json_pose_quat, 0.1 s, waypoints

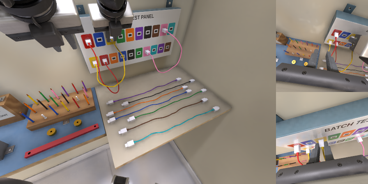R 518 173 254, 56 34 -76, 53 -85 1, 15. L 361 235 287, 57 36 -74, 54 -84 1, 26. Base. Head 9 46. Camera 120 13 395, 69 11 -71, 15 -99 0
{"right": {"position": [0.518, 0.173, 0.254], "rotation": [0.091, -0.901, -0.259, -0.334], "gripper": 0.015}, "left": {"position": [0.361, 0.235, 0.287], "rotation": [0.096, -0.895, -0.262, -0.349], "gripper": 0.026}, "base": [0.000, 0.000, 0.000], "head": [0.153, 0.796]}

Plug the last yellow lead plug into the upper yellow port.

{"right": {"position": [0.517, 0.173, 0.255], "rotation": [0.091, -0.904, -0.255, -0.331], "gripper": 0.000}, "left": {"position": [0.360, 0.234, 0.287], "rotation": [0.096, -0.894, -0.262, -0.350]}, "base": [-0.001, -0.001, -0.001], "head": [0.151, 0.793]}
